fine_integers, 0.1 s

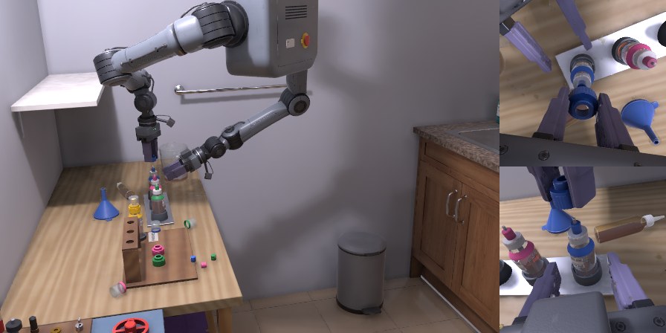R 436 51 96, 53 76 -37, 82 -57 0, 61. L 468 99 171, 0 0 -100, -26 96 0, 34. Base. Camera -843 1400 717, 53 -79 -31, -84 -55 -3
43626,5127,9643,-19912,-10366,-13453,6086,46827,9908,17085,4163,-31111,38,3416,0,0,0

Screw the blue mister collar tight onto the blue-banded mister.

44357,6227,8495,-19933,-10377,-13447,6087,46734,9801,15885,4151,-31113,31,0,4,-5,0
